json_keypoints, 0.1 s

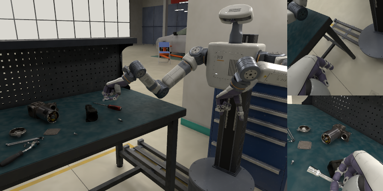R 708 -368 928, 41 3 -91, 33 -94 11, 0, tips 18 37 106, 19 52 108, 7 45 63, -10 43 56, -22 42 51. L 499 182 939, 6 17 -98, 42 89 18, 69, tips 15 10 124, 16 -104 124, 6 -44 75, -10 -40 66, -22 -39 60. Base. Camera 1361 470 1283, -71 -64 -30, -67 74 0
{"right": {"points": [658.8, -372.1, 1037.8, 704.4, -358.9, 927.1, 710.9, -377.6, 929.4], "thumb": [18.0, 37.4, 106.0], "index": [19.0, 52.5, 107.9], "middle": [6.6, 44.7, 63.1], "ring": [-10.5, 42.9, 56.2], "little": [-22.1, 41.9, 50.8]}, "left": {"points": [491.9, 161.6, 1057.4, 517.7, 221.1, 947.1, 479.9, 142.0, 931.5], "thumb": [15.4, 10.4, 123.5], "index": [15.5, -103.7, 124.1], "middle": [6.5, -43.6, 74.5], "ring": [-9.8, -40.5, 65.9], "little": [-21.5, -39.0, 59.6]}, "base": [0.0, 0.0, 0.000]}

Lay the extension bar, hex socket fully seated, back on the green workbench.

{"right": {"points": [658.5, -375.5, 1036.6, 704.3, -361.7, 926.1, 710.9, -380.4, 928.3], "thumb": [20.9, 52.6, 96.6], "index": [22.2, 39.5, 98.7], "middle": [6.6, 44.7, 63.0], "ring": [-10.7, 43.2, 56.1], "little": [-21.7, 41.9, 50.8]}, "left": {"points": [492.1, 158.3, 1057.9, 517.8, 218.4, 947.9, 479.9, 139.3, 931.9], "thumb": [15.3, 11.1, 123.5], "middle": [6.5, -43.6, 74.6], "ring": [-9.8, -40.4, 65.7], "little": [-21.3, -39.0, 59.3]}, "base": [1.7, 13.3, 0.033]}
